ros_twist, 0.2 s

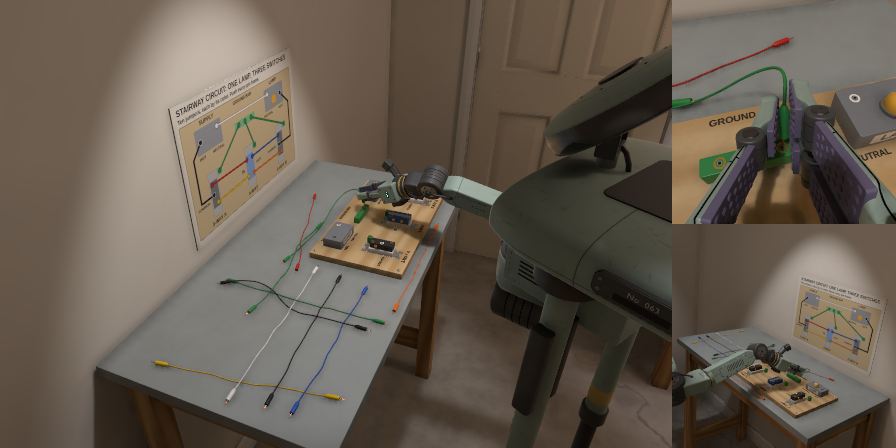R 864 -113 75, 86 24 -45, 26 -96 0, 7. Base. Camera -180 715 823, 69 -48 -54, -58 -81 -2

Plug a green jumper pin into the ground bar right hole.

twist: {linear: {x: 0.008, y: 0.005, z: -0.014}, angular: {x: 0.00, y: 0.00, z: 0.00}}
gripper: {position: 0.000}
cmd_vel: {linear: {x: 0.000, y: 0.000}, angular: {z: 0.00}}
